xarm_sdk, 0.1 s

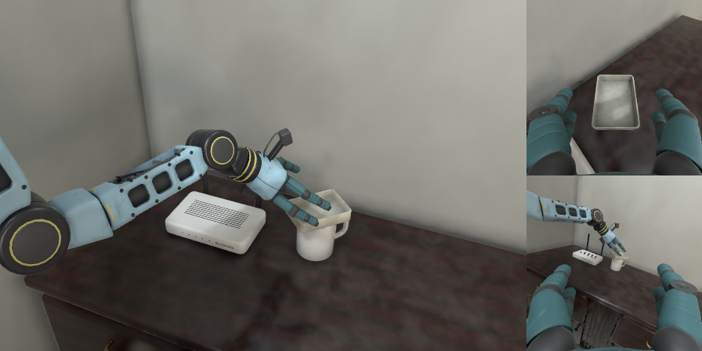R 349 -79 225, 46 88 -7, 86 -43 27, 112, tips 19 -66 131, 19 66 131, -19 66 131, -19 -66 131. L 587 313 153, 78 1 -62, 1 -100 0, 111, tips 19 63 131, 19 -64 131, -19 -64 131, -19 64 131. Camera 226 -378 727, 31 76 -57, 93 -37 0
right.set_servo_cartesian([349.3, -79.5, 225.5, 104.8, -74.1, 138.0])
right.set_gripper_position(850)
right.move_thumb(18.6, -65.8, 131.2)
right.move_index(18.6, 65.7, 131.2)
right.move_middle(-18.6, 65.7, 131.2)
right.move_ring(-18.6, -65.7, 131.2)
left.set_servo_cartesian([586.5, 313.3, 153.3, -179.9, -51.7, 0.3])
left.set_gripper_position(844)
left.move_thumb(18.6, 63.3, 131.3)
left.move_index(18.6, -63.8, 131.2)
left.move_middle(-18.6, -63.8, 131.2)
left.move_ring(-18.6, 63.8, 131.3)

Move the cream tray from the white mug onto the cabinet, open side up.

right.set_servo_cartesian([349.9, -79.5, 225.2, 104.9, -74.1, 138.0])
left.set_servo_cartesian([612.0, 312.5, 134.2, -180.1, -51.9, 1.0])
left.set_gripper_position(783)
left.move_thumb(18.6, 59.0, 131.7)
left.move_index(18.6, -57.9, 132.2)
left.move_middle(-18.6, -57.9, 132.2)
left.move_ring(-18.6, 57.9, 132.2)
